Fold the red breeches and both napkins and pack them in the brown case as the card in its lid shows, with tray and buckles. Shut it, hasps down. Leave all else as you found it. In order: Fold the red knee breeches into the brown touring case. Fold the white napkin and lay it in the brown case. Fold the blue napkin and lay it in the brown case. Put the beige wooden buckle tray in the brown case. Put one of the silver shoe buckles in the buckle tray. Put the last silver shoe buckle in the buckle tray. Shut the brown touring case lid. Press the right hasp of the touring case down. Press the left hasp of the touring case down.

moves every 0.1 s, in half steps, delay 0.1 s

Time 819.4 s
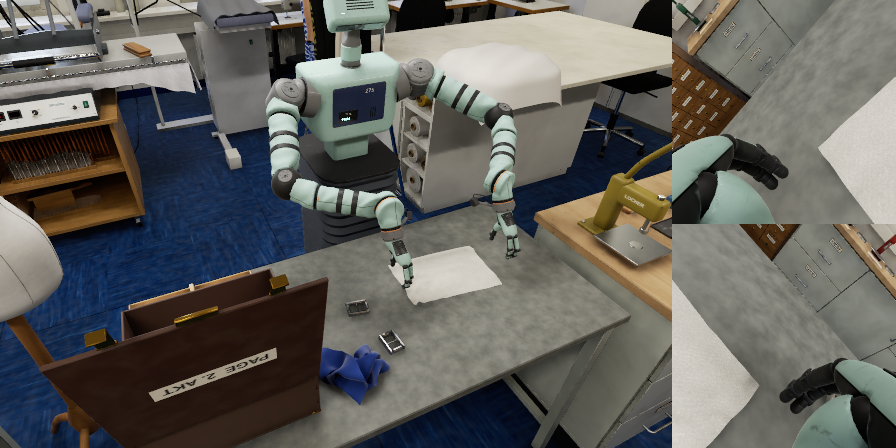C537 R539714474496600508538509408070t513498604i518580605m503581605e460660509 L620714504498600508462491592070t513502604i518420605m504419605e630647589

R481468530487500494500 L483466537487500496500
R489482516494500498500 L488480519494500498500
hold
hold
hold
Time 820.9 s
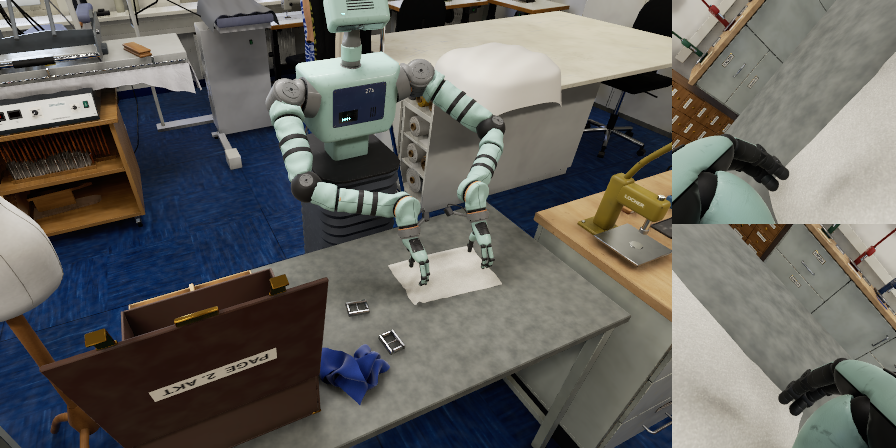C537 R555724481500600499532500405066t513500605i518579606m503578605e473666515 L602724498500600500468500595066t513500604i518421605m504421605e624656586

R503526503 L492524498
R499506502 L496506501
hold
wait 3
R498498499
hold
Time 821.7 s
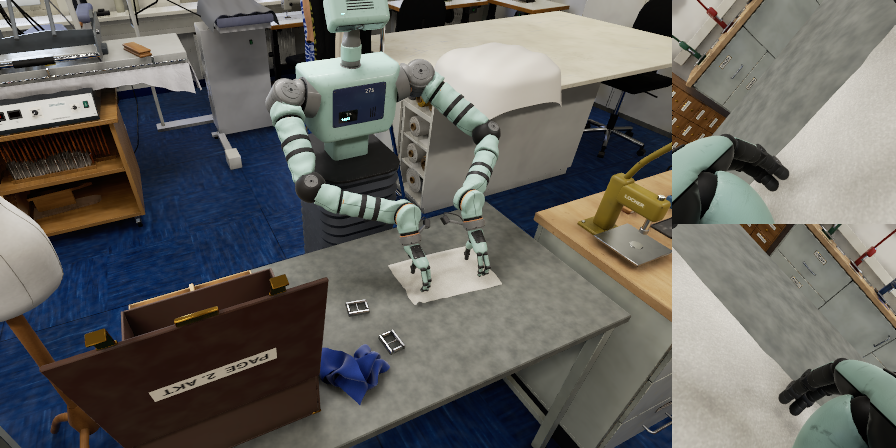C537 R556729482501600498532498405066t513500605i518579606m503578605e476668517 L601729497501600498469502595066t513500604i518421605m504421605e621661584

hold
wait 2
R498500499 L499500502
R498502499 L499504502
R499502502 L498504501
R498504501 L498502501
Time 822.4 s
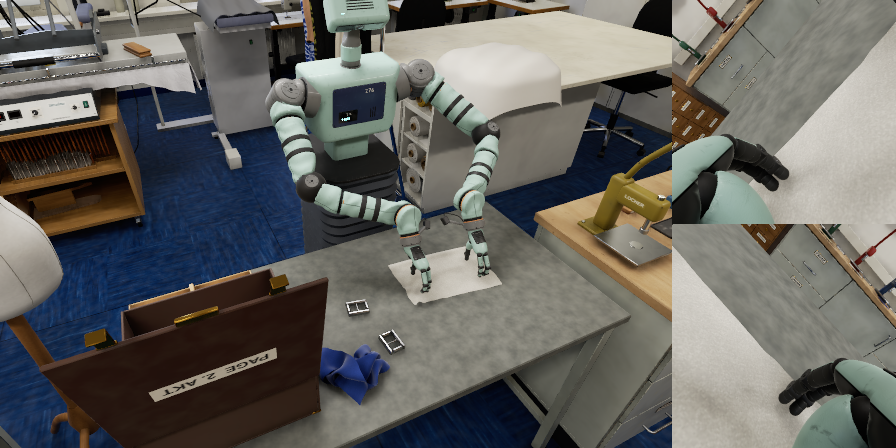C537 R556730481501600498532498405066t513500605i518579606m503578605e476668518 L601730497501600498469502595066t513500604i518421605m504421605e621661584

R498504501 L498502501
R498502501 L498504501
R498502501 L498504501
R498504501 L498504501
hold
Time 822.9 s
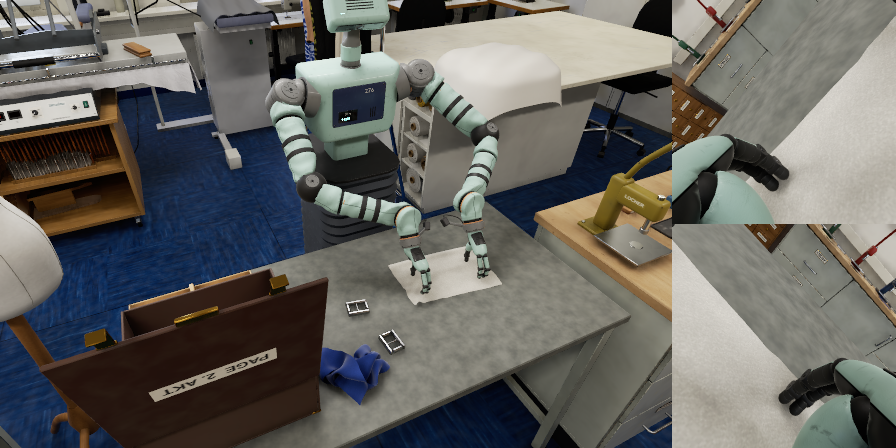C537 R556731481501600499532498405066t513500605i518579606m503578605e477668518 L601731497501600498469502595066t513500604i518421605m504421605e620662584

hold
L499506502
Lt501500501
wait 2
L499506502
hold
Rt499500499
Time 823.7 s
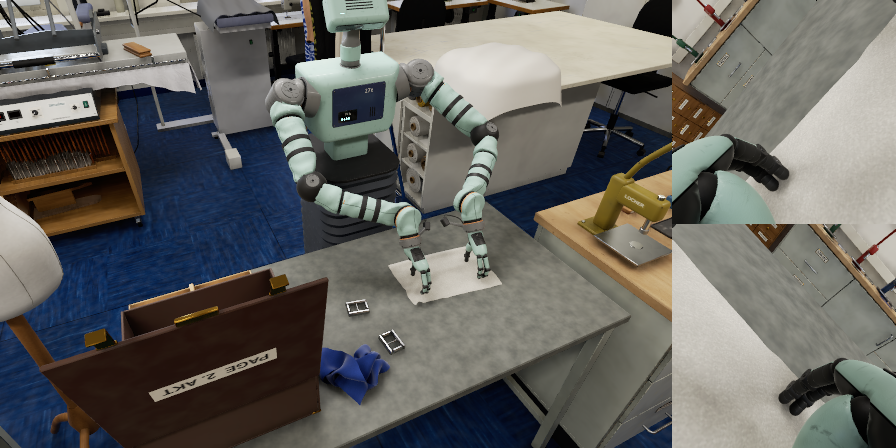C537 R556731481500600499532499405066t513500605i518579606m503578605e477668518 L601731497501600499469501595066t512500605i518421605m504421605e620661584

Rt500504500i500496500m500495501 Lt501497500i500505500m500505500
R498504501t500505500m500495500 L499504502
Ri500496500
Rt500510501i500496500 Lt500496500
Rt501525499i499487500m500493500 Lt500493500i500506500m500502500
Rt502538494i499479498m500489499 Lt501478499i499515499m500507499
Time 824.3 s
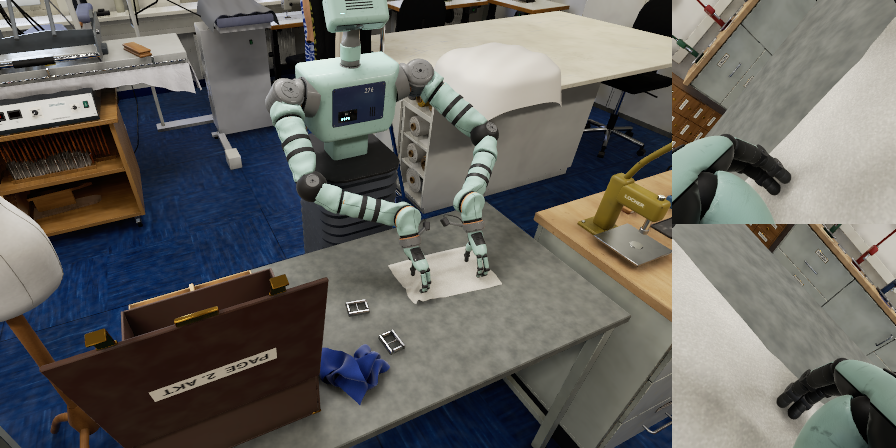C537 R556731482501600499532499405058t513503604i518573606m503574605e477668518 L601731497501600499469501595060t512499604i518426605m504426605e620662584

Rt502530495i500484498 Lt502465495i499522497m500512498
Ri500489498m500489499 Lt502473497i499516498m500510499
Rt500502499i500496499m500494499 L500504500t500506500i500492501m500499501
R499498502t499490503i500504501m500500501 L499498502500500500500t499520502i501486502
Rt499479505i500512502m500507502 Lt499524502i501485501
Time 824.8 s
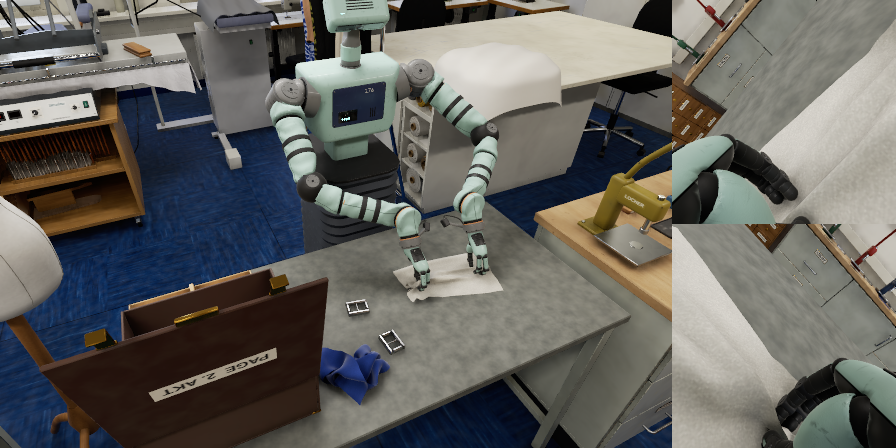C537 R556731481501600498532498405010t514534600i517553603m503559603e477668518 L601732496501600499469501595026t513476603i517441604m504435604e620662584

Rt499478504i501514502m500509502 Lt500519501i501493501
R498498501t499480502i501513501m500508501 L498500501t500513500i500498500
Rt499483500i500505500m500503500 Li500501500
R498502501t500487500 Lt501503500
Ri500499500 Lt501499500
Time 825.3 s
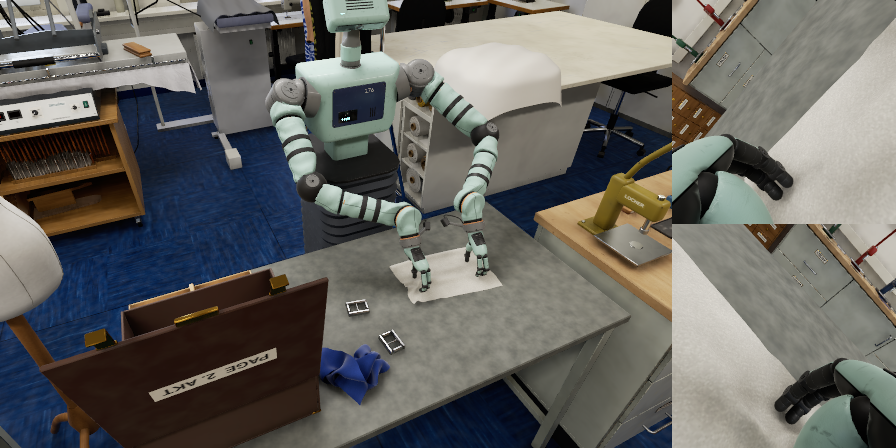C537 R556731481501600499532498405047t512509604i518569605m503569605e477668518 L601731497501600499469501595054t512498604i518431605m504432605e620661584

Rt500495500 Lt501497500
Rt500499500i500499500m500499500 Lt501496501
Rt501512499i500494499m500497499 Lt501494501
Rt501522498i500488499m500494499 Lt501493501
Rt502529495i500485497m500492498 Lt501492500
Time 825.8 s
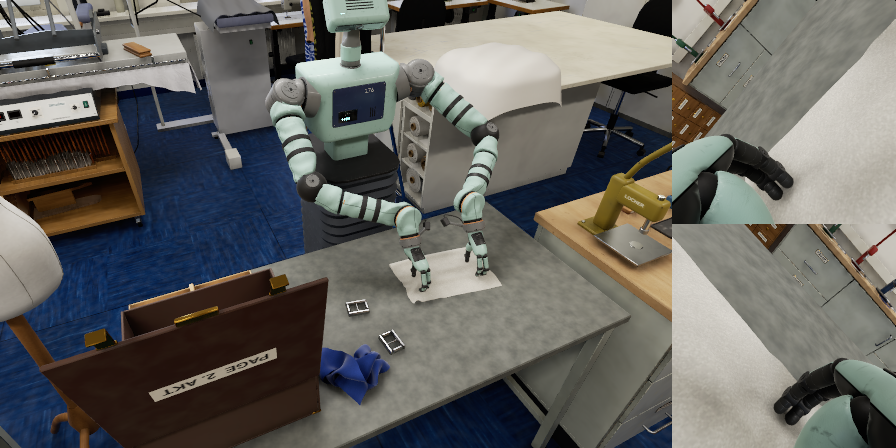C537 R556731481500600499532499405044t513509604i518565605m503567605e477668518 L601731497501600499469501595052t512496605i518432605m504432605e620661584

Rt501519497i500490498m500492499 Lt501492500
Ri500494499m500493499 Lt501493500
Rt500499501m500495500 Lt501494500
Rt499496502i500500501m500497501 Lt500494500
Rt499495502m500498501
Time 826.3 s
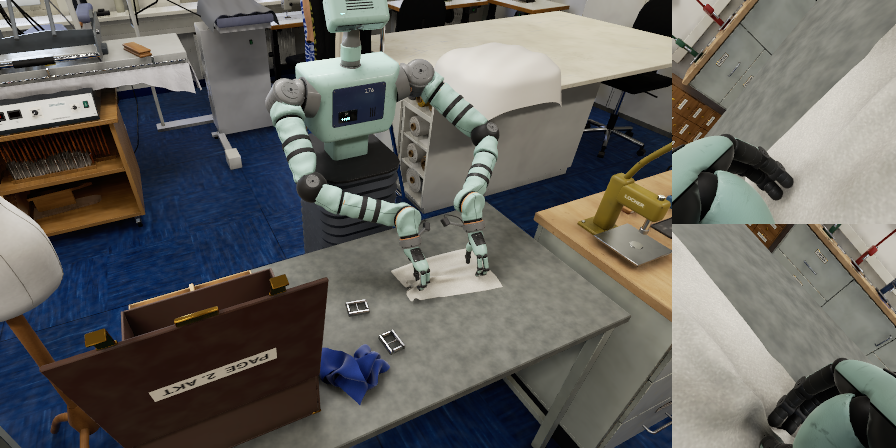C537 R556731481501600498532498405011t514530602i518552603m503556604e477669518 L601731497501600500469501595046t513490605i518432605m504432605e620661584

Rt499495502i500501501
hold
Rt500496501m500499500
Rt500496501i500501501 Lt500498500
Rm500499501 L500498500
L500492500
L501488498500500500500t500499500
L499488498t500501500
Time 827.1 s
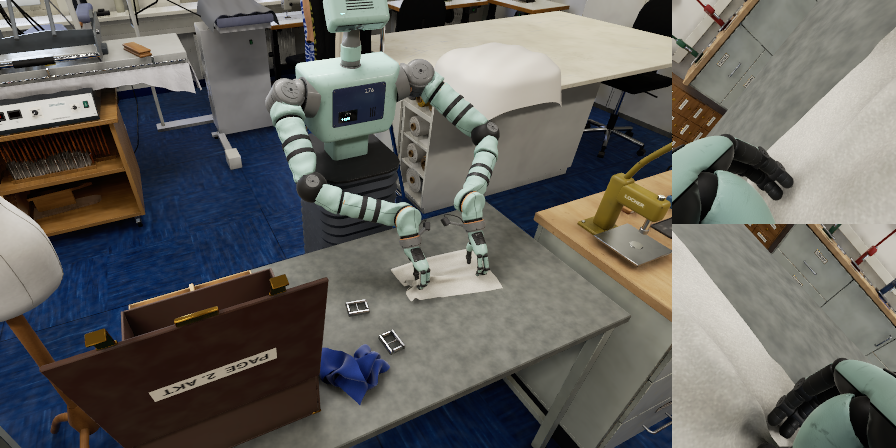C537 R556731481501600498532498405015t513526603i518554605m504554605e477668518 L601731497501600500469501595043t513487605i518432605m504432605e620661584

L498490499t500503500
hold
hold
hold
L500498500502498501500t500505500i500496500m500495500
L501498498t500511500i500490500m500490500
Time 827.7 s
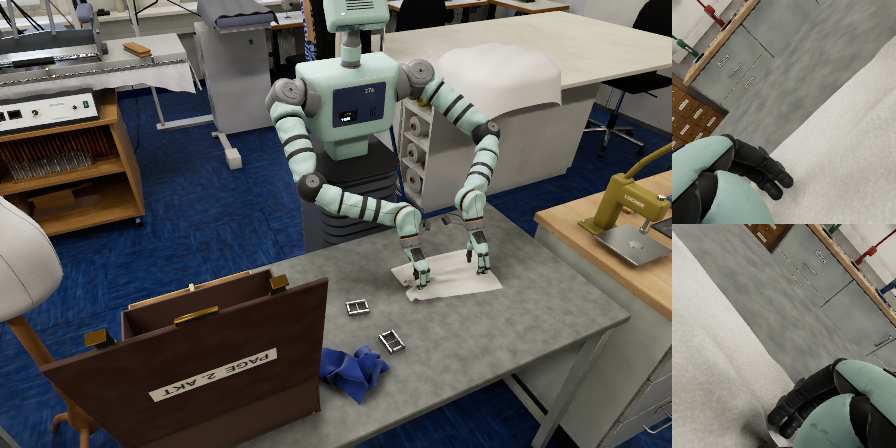C537 R556731481501600498532498405015t513526603i518554605m504554605e477668518 L601729496501600500469501595045t513489605i518432605m504432605e621660584

L499498496502500501500
L499498496503500503500m500494500
hold
L501496498502500501500
L501496498
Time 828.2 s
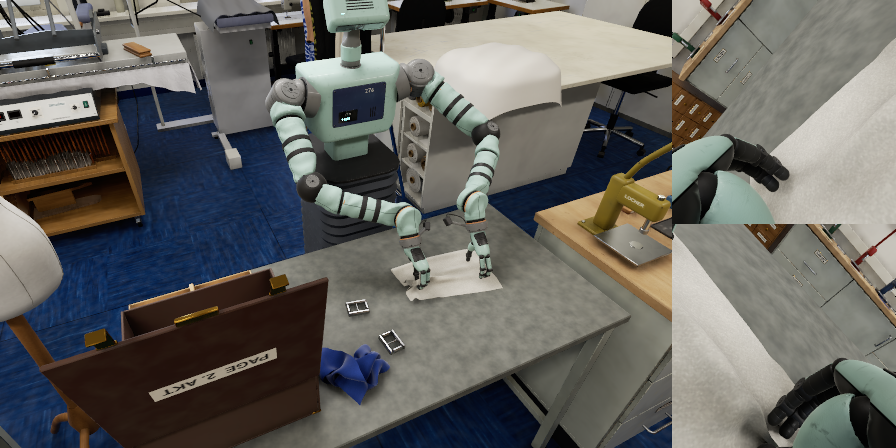C537 R556731481501600498532498405015t513526603i518554605m504554605e477668518 L602730495499600502468498595066t513500605i518422605m504422605e620660582

hold
hold
hold
L498500501
L498504501
L498506501
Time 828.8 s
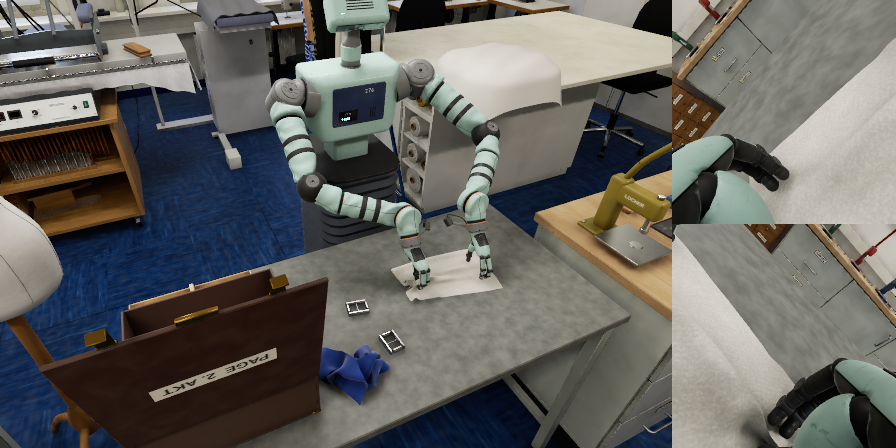C537 R556731481501600498532498405015t513526603i518554605m504554605e477668518 L602730495499600503468497595066t513500605i518422605m504421605e620660582

L498504501
L499504502
L499506502
L499508502
hold
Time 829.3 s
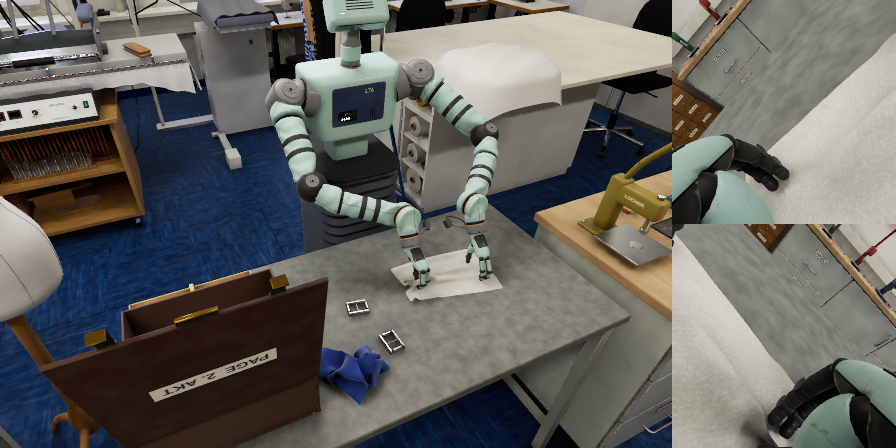C537 R556731481501600498532498405016t513526603i518554605m504554605e477668518 L602731495499600502468498595066t513500605i518422605m504422604e619661581

hold
hold
Lm500499502
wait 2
R500494500
R500488500502500501500 Lm499498501
R498484499
R498484499502500501500t500494501i500506500m500506500 Lm499497501
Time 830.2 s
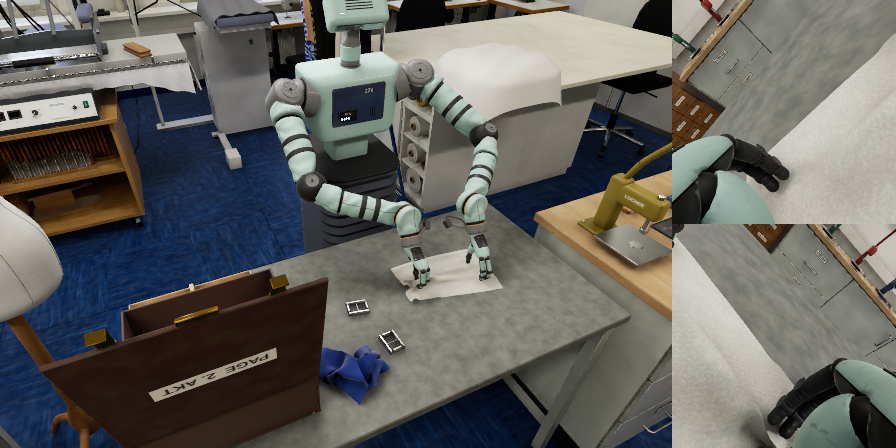C537 R556730481500600499532499405017t513524604i518554605m504554605e477668518 L602731494499600501468499595066t513500605i518422605m504423605e619661581

R500490500t500489501i500512500m500512500
R500494500t500487500i500513500m500514500
Rt500491500m500509500
Lm500496502
hold
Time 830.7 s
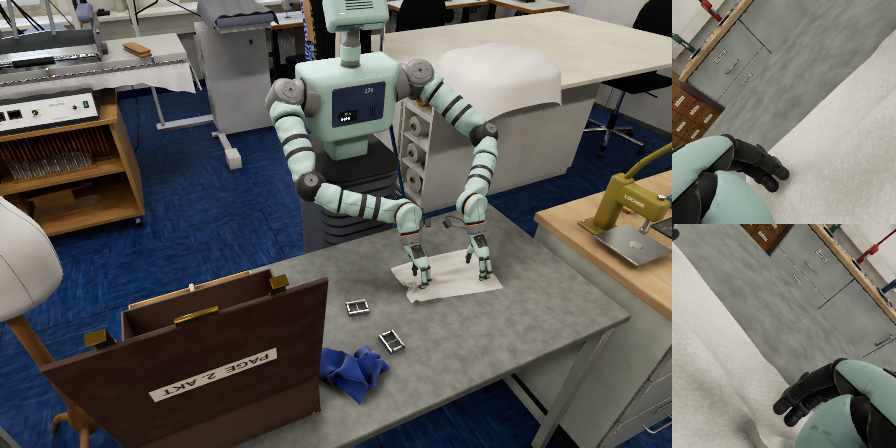C537 R556728481500600500532500405042t513512604i518567605m503567605e476667517 L602731494499600501468499595066t513500605i518422605m503422605e619661582

hold
R502500501 Lm500496501
hold
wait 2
Rt500496500i500505500m500505500 Lm500495500
Rt500490500i500511500m500511500
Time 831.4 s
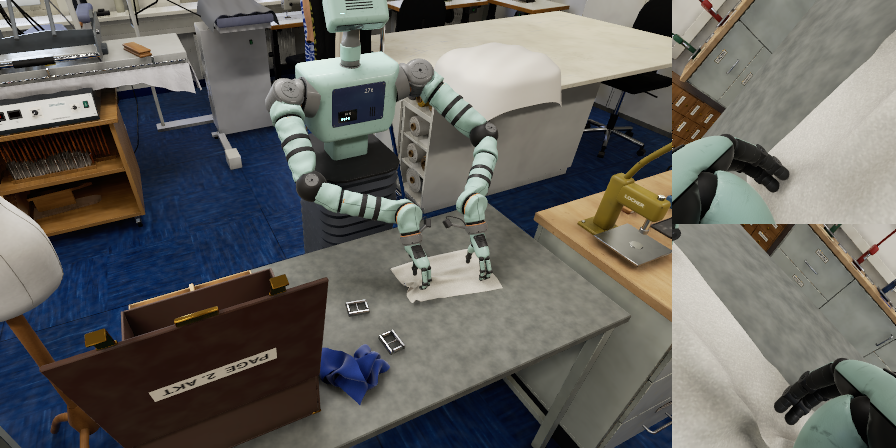C537 R556728481500600500532500405045t513510605i518568605m503568605e477667517 L602731494500600501468499595066t513500605i518422605m503422606e619661582

hold
Lm500496501
hold
hold
Lm500497501
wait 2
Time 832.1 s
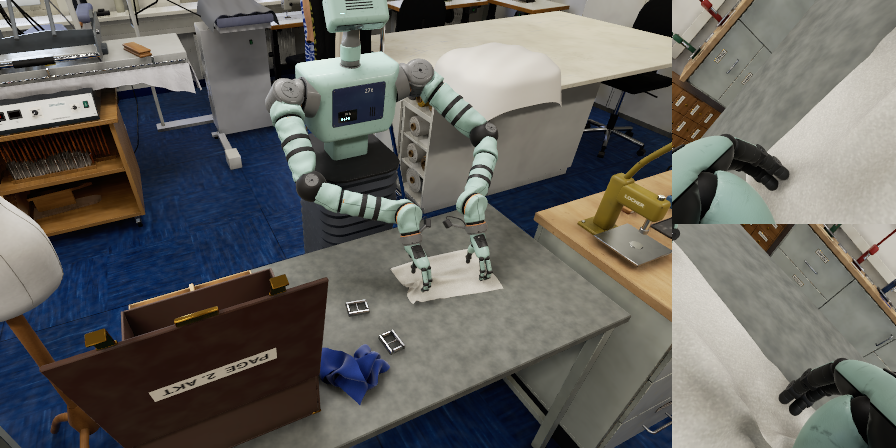C537 R556728481500600500532500405066t513500605i518579605m503579605e477667517 L602731495499600501468499595067t513500605i518422605m503420605e619661582

R500500500
R498504501502500501500 Lm500498501
R498504501
R498504501
Lm500498502
hold
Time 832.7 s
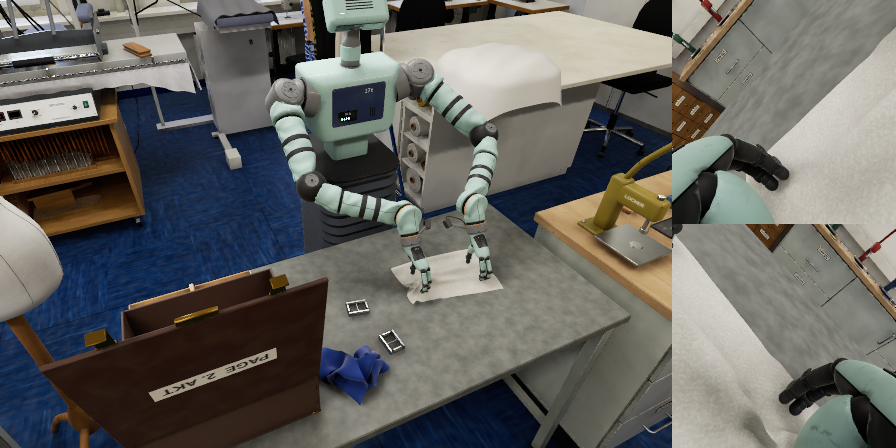C537 R556730481500600501532501405066t513500605i518579605m503579605e477668518 L602731494499600501468499595067t513500605i518422605m503421605e619661582

R500498500
Lm500498501
hold
R500500500
R500504500
R499506502
R499506502
R500508500
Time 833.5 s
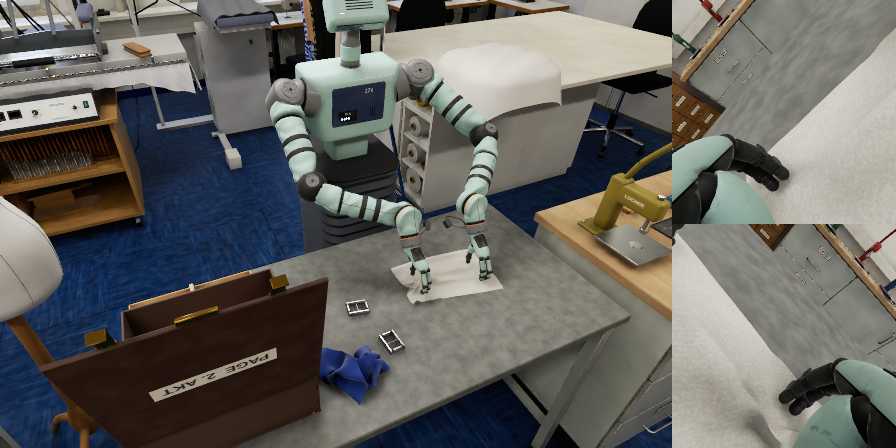C537 R556731481500600501532501405066t513500605i518579605m503579605e477668518 L602731494500600501468499595066t513500605i518422605m503421606e619661582

hold
hold
Lm500499500
R499508502 L499510502
hold
R498506501 Lm500500501
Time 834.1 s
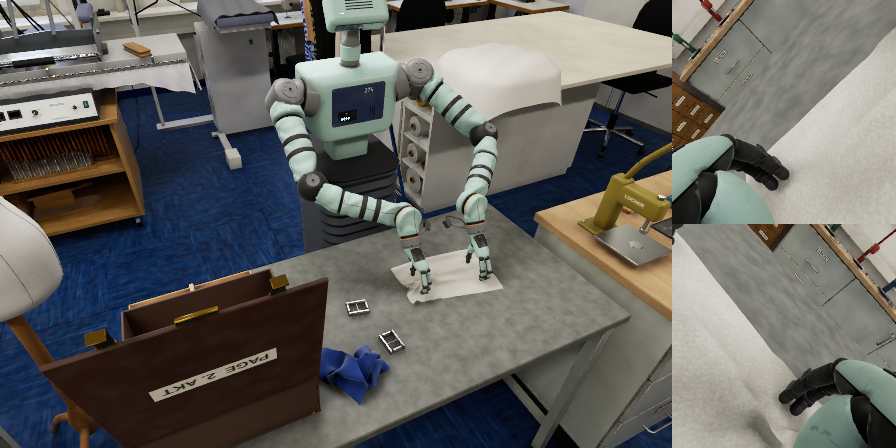C537 R556731481500600500532500405066t513500605i518579605m503578605e478668518 L602731495500600501468499595067t513500605i518422605m504420605e619661581

hold
Rm501500501
hold
Lm500500502
R499508502
Rm500501502
hold
Rt500503500i500497500m500497501 Lt500498500i500504500m500503501
Rt500505500i500495500m500495500 Lt500496500i500506500m500505500
Ri500495500 Lt500496500i500506500
R498506501t500505500i500495500m500495500 Lt500496500i500506500m500505500
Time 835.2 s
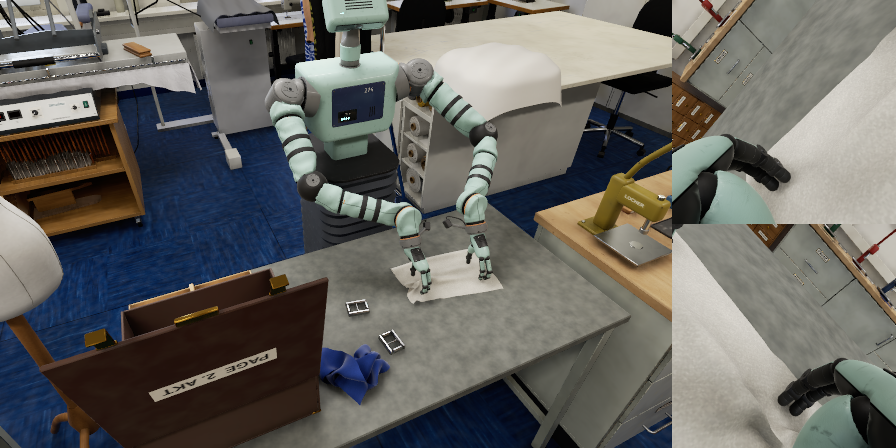C537 R556731481500600499532499405062t513501604i518575605m503577605e478668518 L602731494500600501468499595062t513498605i518426605m504422605e619661581

Rt500506500i500494500m500495501 Lt500496500i500506500m500505501
Rm500495501 Lt500496500i500506500m500506501
Rt500506500i500494500m500495500 Lt500496500i500506500
R499508502t500505500i500495500m500495500 Lt500496500m500505501
Rt500505500i500495500m500495500 Lt500496500i500505500m500505500
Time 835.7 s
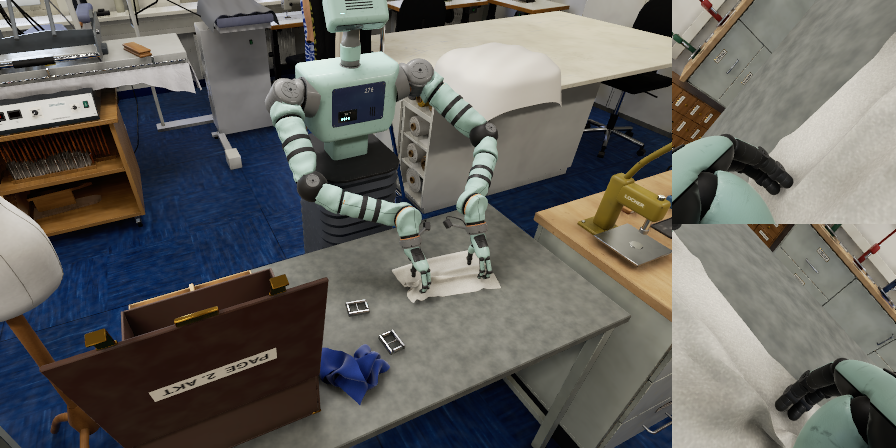C537 R556731481500600500532500405052t513506604i518569605m503572605e477668518 L602731494499600501468499595052t513493605i518432605m504426605e619661581

Rt500505500i500495500m500495500 L497508503t500496500i500505500m500505500
Rt500506500i500495500 Lt500496500i500505500m500505500
R497506503i500495500m500496500 Lt500496500m500504501
Rt501505500i500495500m500496500 L499508504t500496500i500504501m500504501
R498508501502500501500t501505500m500496500 Lt500496500i500504501m500504501
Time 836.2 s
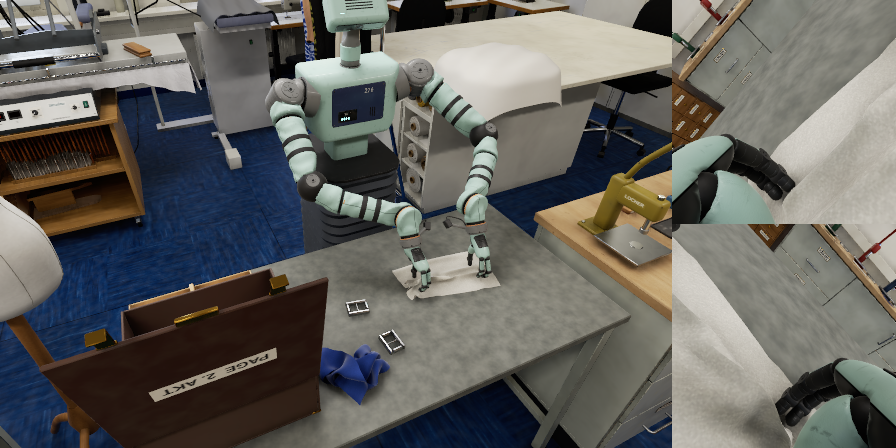C537 R556731481500600500532500405042t512511604i518565605m503566605e477668518 L602731494499600502468498595042t513489605i518437605m504432605e619661581

Rt500505500i500496500m500496500 Lt500496500i500505500m500504500
Ri500496500m500496500 Lt500496500i500507500m500505500
R498506501t500505500i500496500m500496500 Lt500495500m500505500
Ri500496500m500496500 Li500506500m500505500
R498508501t500505500i500496500m500496500 Lt500495500i500506500m500505500
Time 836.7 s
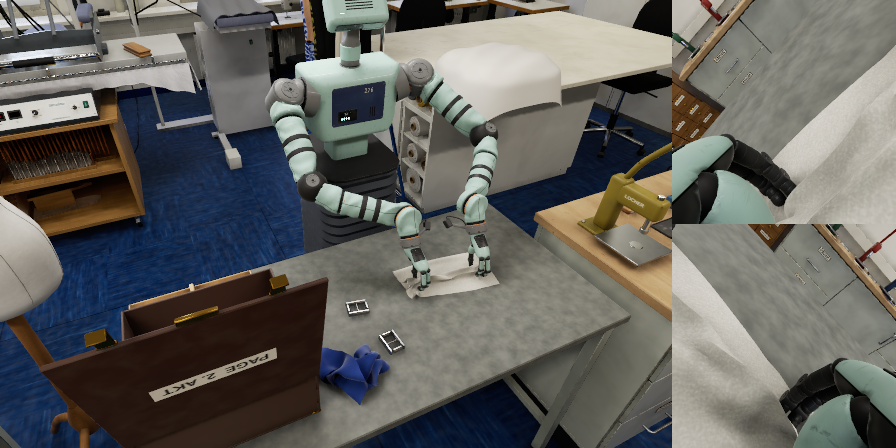C537 R556731481500600501532500405033t512515604i518560605m503559605e477668518 L602731494499600501468498595030t513483605i518442606m504439605e619661581

Rm500496500 Lt500495500i500506500m500505500
Rt500505500i500496500m500496500 Lt500495500i500506500m500505500
R498506499m500496500 Lt500495500i500506500m500505500
R498506499t500505500i500497500m500496500 Lt500494500i500506500m500505500
Rt500505500i500497501m500496501 L499508502t500494500i500506500m500505500
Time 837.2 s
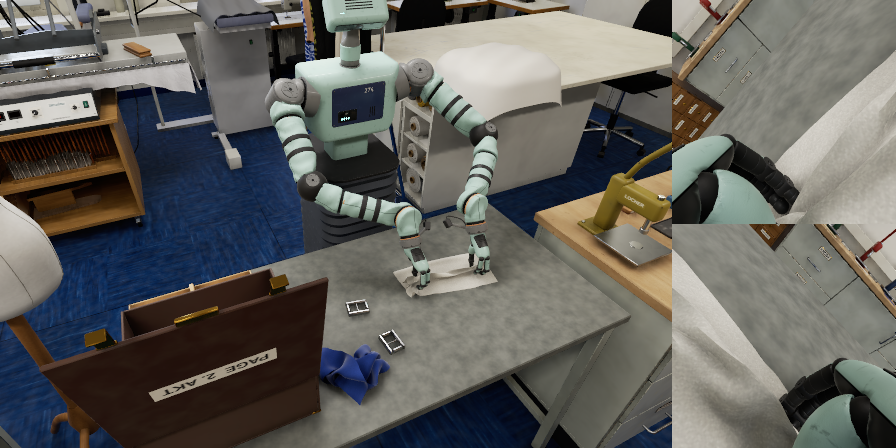C537 R556731481500600501532501405024t512518604i518555605m503554605e478668518 L602731495499600502468498595017t513478605i518451606m504447605e619661581

Rt500505500i500497501m500496501 Lt500493500i500506500m500505500
Rt501506500i500496500m500495500 Lt500493499i500506499m500505500
Rt500506500i500494500m500495500 L499508502t500492499i500506498m500505500
Rt500506500i500494500m500495500 Lt500497499i500505498m500505500
Rt500506500i500495500m500495500 Lm500505500
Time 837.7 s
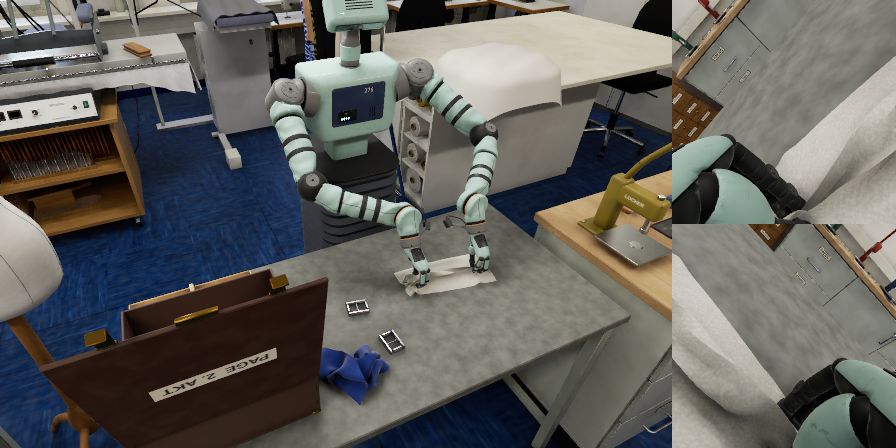C537 R556731481500600501532501405013t512523605i518550606m503547605e477668518 L602731495499600503468497595006t513474605i518458605m504454605e619661581

Rt500506500i500494500m500494500 Lm500505500
Rt501502500i500494500m500494500 Lm500505500
Ri500493498m500493499 Li500502500m500502500
Rt501509498i500494498m500497499 Lt502482495i499508497m500504498
R498506501t503524491i499486494m501494496 Lt503469487i498517492m500508495
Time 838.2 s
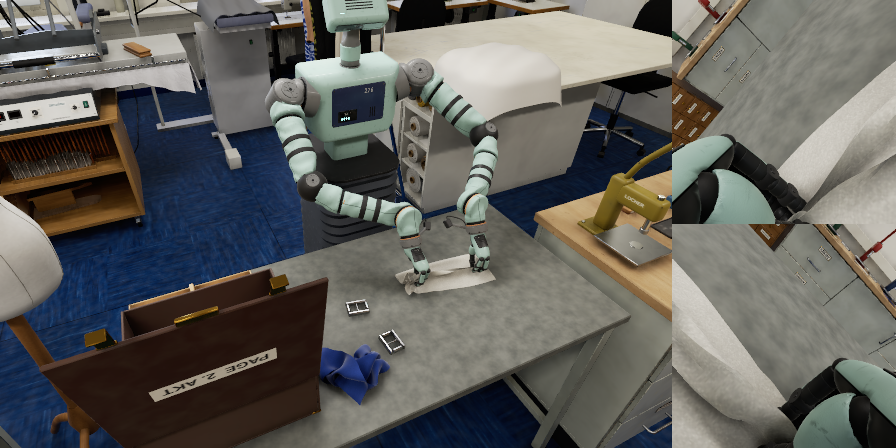C537 R556731481500600501532501405003t512526605i518542605m503540606e477668518 L602731495499600503468497595004t513475605i518459605m504459605e619661581

Rt505536482i497479489m502490493 Lt505460478i497523486m501512492
Rt506538479i498476486m502488492 Li497523486
R498506501t506538478 Lt506462478i497523485m503511493
Rt506539478i497476485m502487492 Lt506463479m502512493
L499508502t506462479i497524485
hold
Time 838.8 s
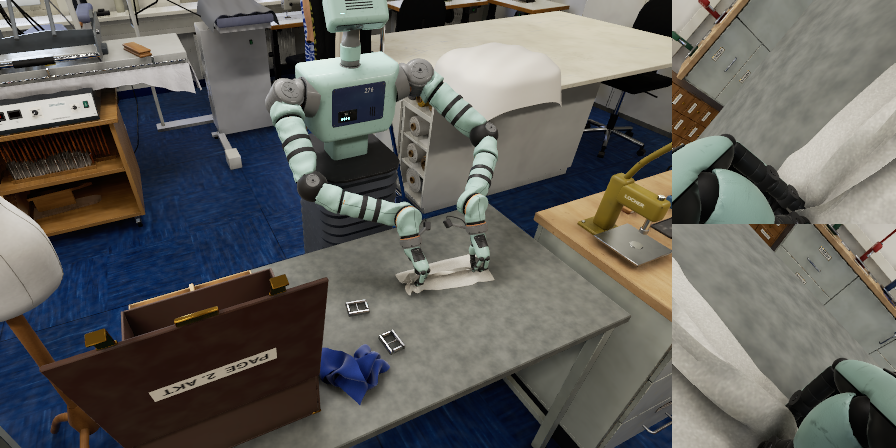C537 R556731481500600501532501405000t512529605i518541605m503540605e477668518 L602731495499600502468497595000t513471604i518460605m503460605e619661581

hold
Rm501486492
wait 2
Ri496475485 Lm501513492
R498504501 L498504501
R498492501 L498492501498500499500
R498476501498500499500 L498476501496500499500
R498456501494500498500m501485491 L499456504495500496500
R497444503492500498500 L496442505493500496500
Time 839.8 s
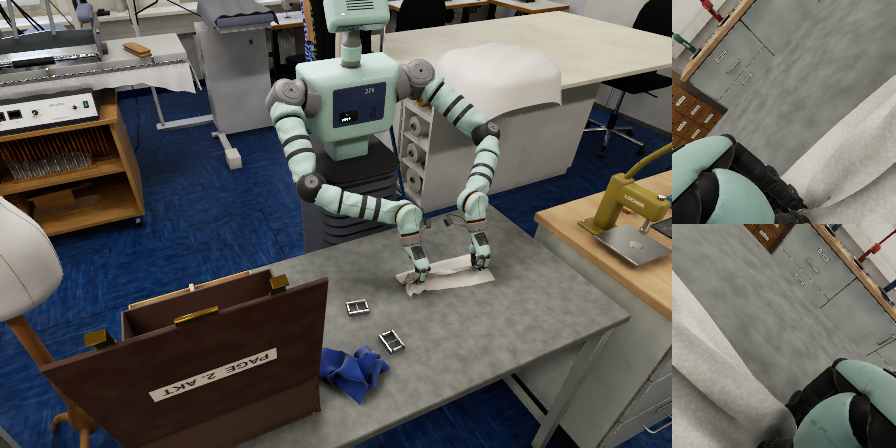C537 R556728481500600500532500405000t513529605i518540605m504540606e476668518 L602728494499600501468499595000t513470604i518459605m504459605e620660582

R497442503493500496500 L496438505490500497500m501514492
R498442501492498498500t506540478 L494440505490498497500
R498444499492496498500e490482485 L496442505491496495500
R499444498490496497500t506540477i496475484e488480484 L496444505491496495500t505462478
R499444498488496497500e491484487 L496444507490496497500
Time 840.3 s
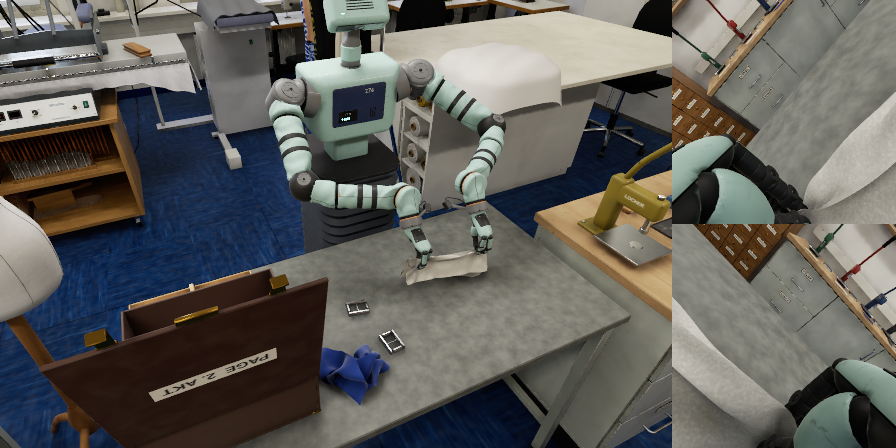C537 R556712481503600492534491406000t513529605i518541605m504540606e472665514 L601712495504600492466509594000t513471604i518459605m503459606e625655586

R499442498489496495500e491484489 L495442509488496497500
R498442499491496495500e493482490 L495442511488496497500
R499446498490496497500 L495446509490496497500
R499458498492496498500 L495458509495498496500
R499472498494498498500 L496472505497498497500
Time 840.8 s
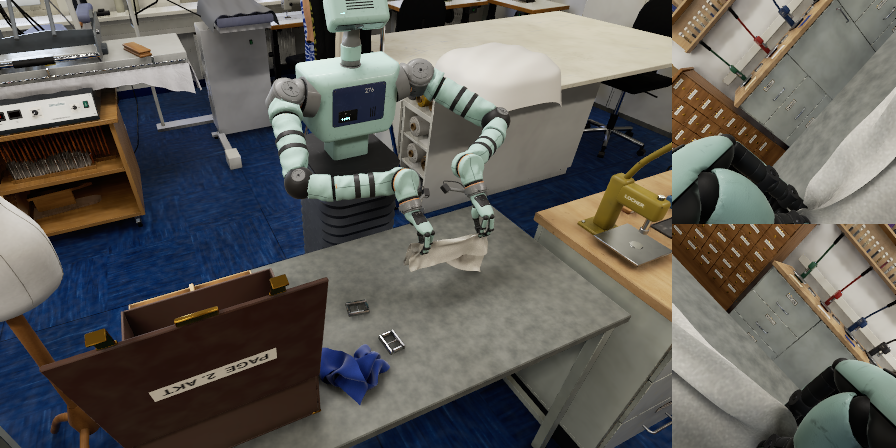C537 R556697479507598482537481409000t513529605i518541605m504540606e469660511 L601697497507598482463519591000t513470604i518459605m503459606e629651589

R498486499 L498486501
hold
hold
hold
hold
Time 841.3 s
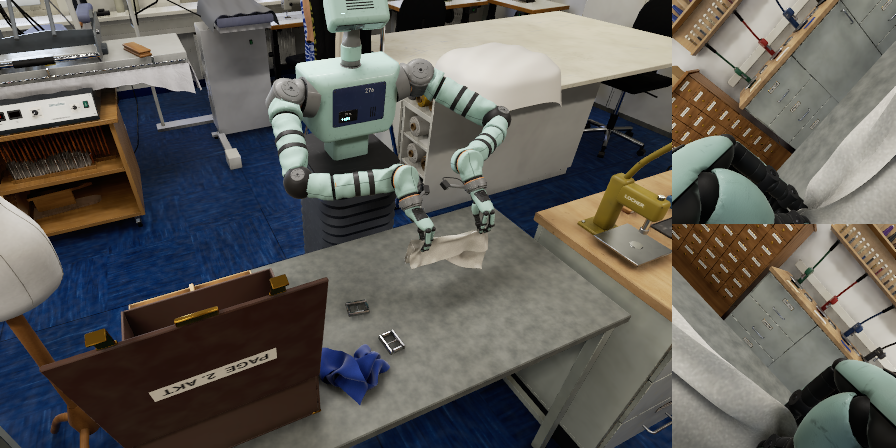C537 R556695479508598481537479409000t513529605i518541605m504540606e469659510 L601695497508598481463520591000t513470604i518459605m503459606e629650590

hold
R497496503
hold
hold
R498498501
hold
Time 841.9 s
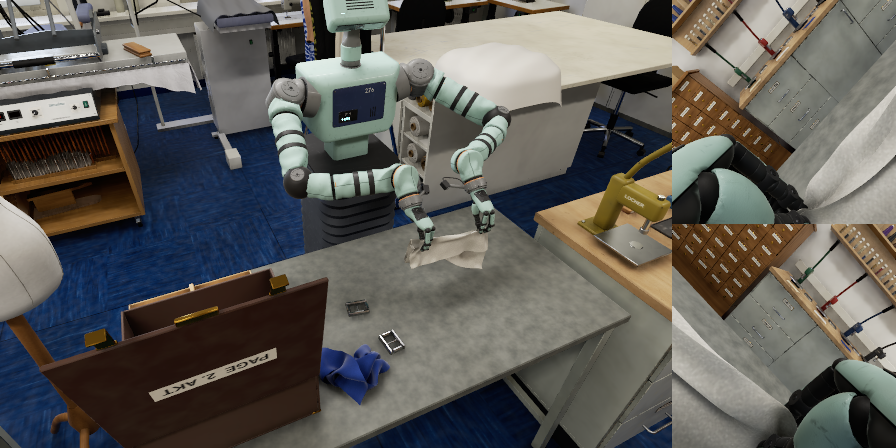C537 R556695479508598481537479409000t513529605i518541605m504540606e469660510 L601695497508598482463520591000t513470604i518459605m503459606e629650590

hold
R496496501502500501500 L496496501
R484488497506498502500 L484488499503500503500e496490484
R471478492511498505500 L470478495511498505500
R455468485519496508500 L453466490519496508500
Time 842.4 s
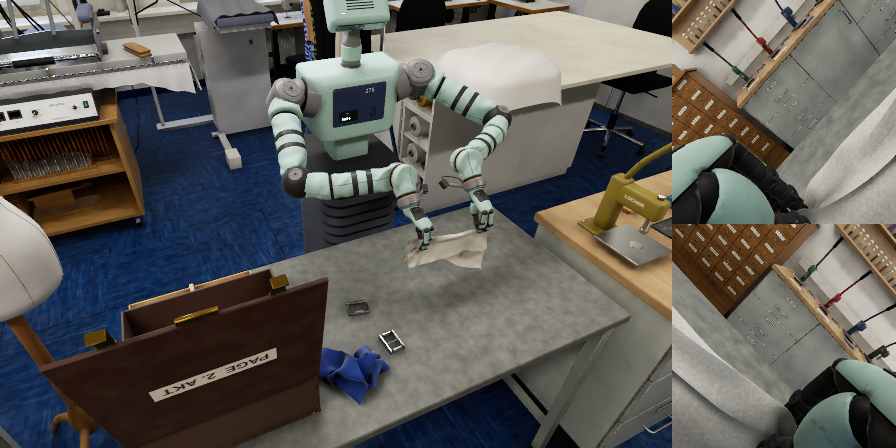C537 R554694479507598484538483409000t513529605i518541605m504540606e468659510 L599694497506598484462518591000t513470604i518459605m503459606e629649588

R442460479522496511500 L439458486522496511500
R438456478524496511500 L434454485524496511500
R438454478526496512500 L436454485526496512500
R440454478528496512500e468452482 L436456485526496512500
R439456480528496512500 L437456488526496512500
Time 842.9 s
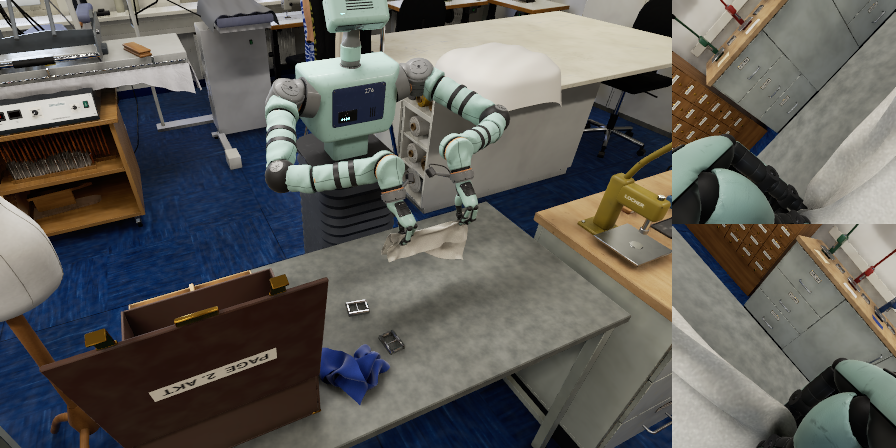C537 R539683473497600506542506410000t513529605i518541605m504540606e458651505 L582683494496600506458493590000t513470604i518459605m503459606e621643573

R439454480525496514500 L437454488526496512500
R440456478525496514500 L436454485524496511500
R440456478526496512500 L435456487524496511500
R441458481526494512500 L439458488524496511500
R453466484520496510500 L451466490518496509500
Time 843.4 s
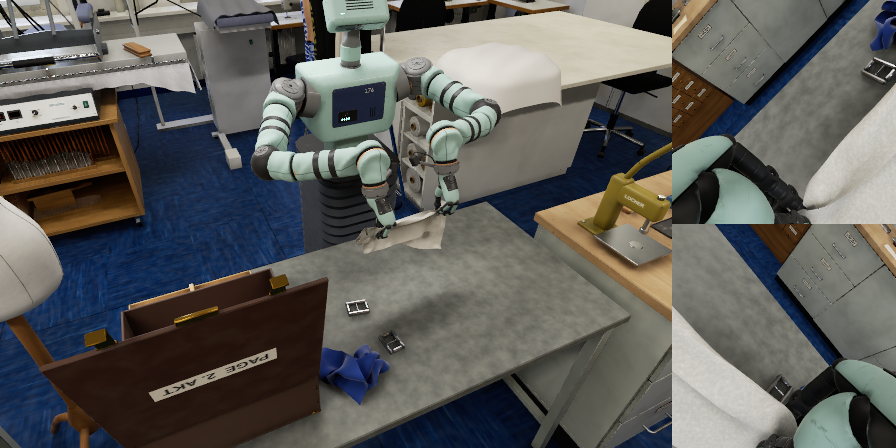C537 R521672468485594529543533416000t513529605i518541605m504540606e450639502 L564672490485594529457467584000t513470604i518459605m503459606e607632558

R468474488514498508500 L466474494512496508500
R484484497 L484486499
L497494503
hold
hold
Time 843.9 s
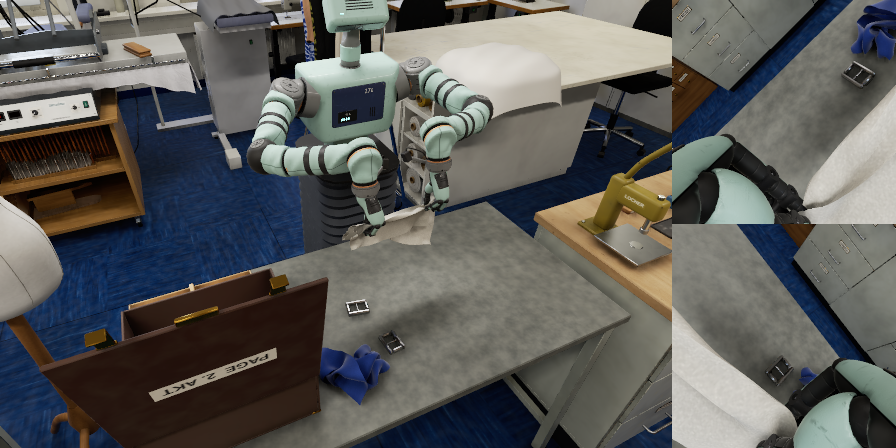C537 R515668465480591537543542420000t513529605i518541605m504540606e449633501 L557668488480591536457458580000t513470604i518459605m503459606e599627553

hold
hold
R501496502 L501498502
L503498503502500501500
hold
hold
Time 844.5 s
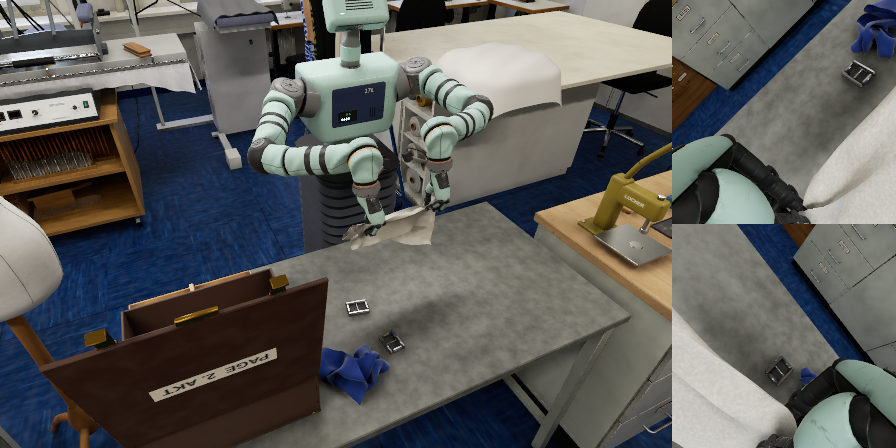C537 R515668465480591537543542420000t513529605i518541605m504540606e449633501 L558668488480591537457458580000t513470604i518459605m503459606e599627553

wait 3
B500499500
B501495499
B502487498
B504479497
R490500497 B506471496
